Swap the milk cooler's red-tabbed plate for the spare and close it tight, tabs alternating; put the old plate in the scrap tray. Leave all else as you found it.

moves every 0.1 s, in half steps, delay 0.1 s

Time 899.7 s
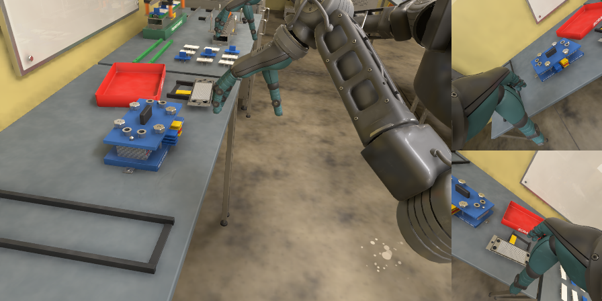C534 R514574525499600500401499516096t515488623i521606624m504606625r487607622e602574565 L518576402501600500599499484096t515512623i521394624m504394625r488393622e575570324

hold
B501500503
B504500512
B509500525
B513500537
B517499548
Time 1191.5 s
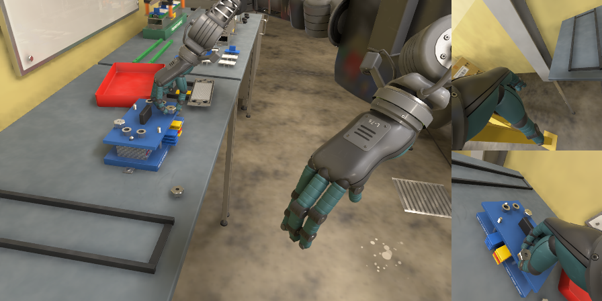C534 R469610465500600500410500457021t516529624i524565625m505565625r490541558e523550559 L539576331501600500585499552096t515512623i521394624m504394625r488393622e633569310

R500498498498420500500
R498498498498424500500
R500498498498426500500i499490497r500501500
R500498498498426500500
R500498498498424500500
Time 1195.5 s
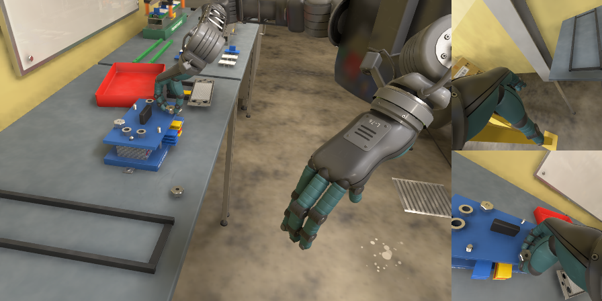C534 R469610464500600500410500543023t515528624i524565625m506566625r490540563e506557542 L539576331501600500585499552096t515512623i521394624m504394625r488393622e633569310

R502500502498390500500t501514496i499493498m500494498
R500500500496394500500t500516495i499491497r500500497
R500500500496398500500t499517494i499490497m500492497
R500498500496408500500r500501497
R500498498498418500500t499517495
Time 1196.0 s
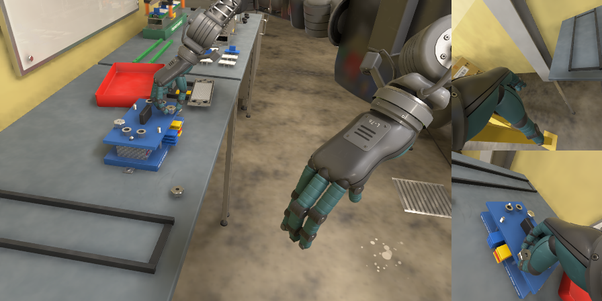C534 R469610465500600501413500451022t516529624i524565625m506566625r490540558e524550560 L539576331501600500585499552096t515512623i521394624m504394625r488393622e633569310

R500498498498424500500
R498498500496426500500t501517495i498491498r500501499
R498498498496426500500
R498498498498426500500
R498498498500420500500r499501499
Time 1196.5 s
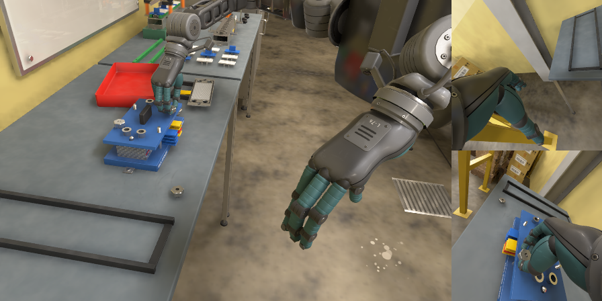C534 R469610465500600500464500407022t516528624i524565625m506565625r490542556e527548562 L539576331501600500585499553096t515512623i521394624m504394625r488393622e633569310

R498498498500412500500
R500498498498404500500
R500498498498396500500e437518447
R500498498500390500500
R500498498500388502500
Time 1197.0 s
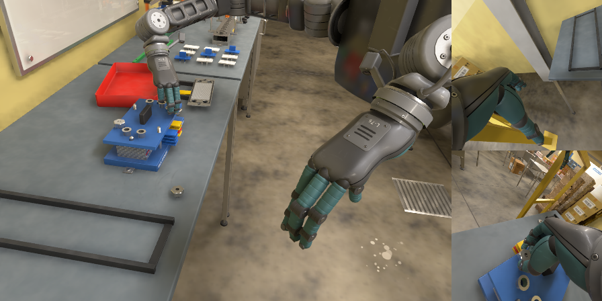C534 R469610465500600499547499412022t516528624i524565625m506565625r489543555e515553553 L539576331501600500585499553096t515512623i521394624m504394625r488393622e633569310

R500498498500404500500t499511497i499495498m500496498
R500498498500444500500t500502500i500499500m500499500
R500498498502496500500t500498500i500502500m500502500
R502498500502550500500t499496500i500503500m500504500
R500500502502586500500i500504500m500505500
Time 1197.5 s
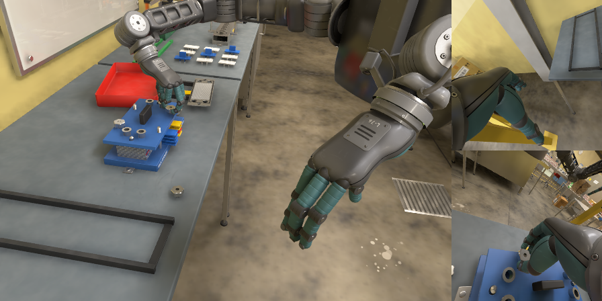C534 R469609464500600499581499442026t517526624i524567626m506566625r489543555e505556541 L539576331501600500585499552096t515512623i521394624m504394625r488393622e633569310

R500500504502600500500t500498500m500503500
R502502502502604500500t500499500i500503500r500500501
R502500500500604500500t499499500m500501500r500499505
R502500500500598500500
R500500500500588500500r500499505
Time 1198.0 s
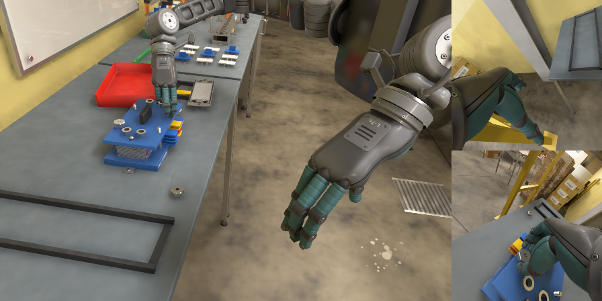C534 R469609465500600500504500400033t516523624i524571625m506570625r489542558e519551557 L539576331501600500585499552096t515512623i521394624m504394625r487393622e633569310

R500500500500580500500r501499505
R502500500500576500500r501499505
R502500500500574500500r501499504
R502502500500574500500r500499502
R500500500500578500500
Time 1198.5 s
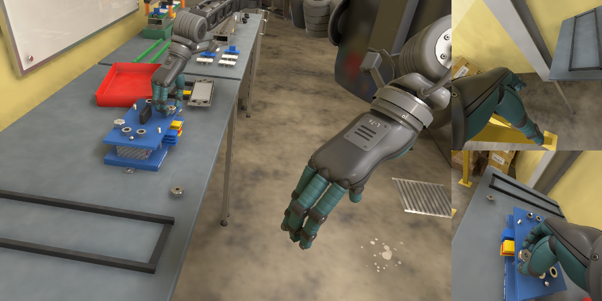C534 R469609465500600500437500423033t516523624i524571625m506571625r490541565e527548562 L539576331501600500585499553096t515512623i521394624m504394625r487393622e633569310

R500500498502582500500
R498500498502588500500
R498502500502596500500
R498502500502602500500e433526442 Le500502500
R498500500502602500500
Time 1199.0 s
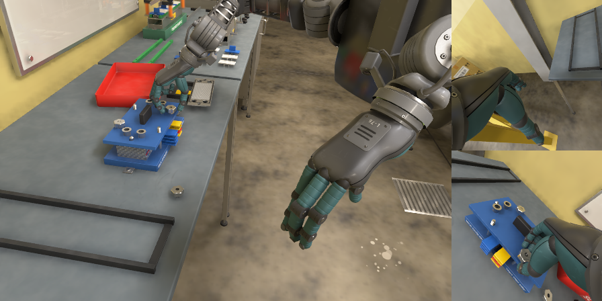C534 R469610465500600500400500492033t516523624i524571625m506571625r490540566e520551557 L539576331501600500585499553096t515512623i521394624m504394625r488393622e633569310

R498496500504602502500t499504500i500495500m500496500
R500500500504604500500
R500502500504586500500t500504500i500495500m500496500
R500502500502546500500t500501500i500494500m500496500
Rt500499500m500496500
